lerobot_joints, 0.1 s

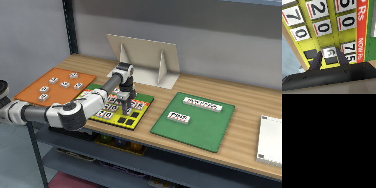R joints 61 97 -87 87 -84 93 -94, 783 -162 920, 1 0 -100, 86 51 1, 45. Torso joints 592. Base. Camera 103 -1171 1801, 51 67 -55, 79 -61 -1
{"j1.pos": 60.8, "j2.pos": 96.6, "j3.pos": -86.6, "j4.pos": 87.4, "j5.pos": -83.6, "j6.pos": 93.2, "j7.pos": -93.5, "grip.pos": 41, "t1.pos": 592.0, "forward.pos": 0.0, "left.pos": 0.0, "turn_left.pos": 0.0}

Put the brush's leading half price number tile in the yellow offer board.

{"j1.pos": 60.8, "j2.pos": 96.4, "j3.pos": -86.9, "j4.pos": 87.5, "j5.pos": -83.8, "j6.pos": 92.9, "j7.pos": -93.5, "grip.pos": 32, "t1.pos": 592.0, "forward.pos": 0.0, "left.pos": 0.0, "turn_left.pos": 0.0}
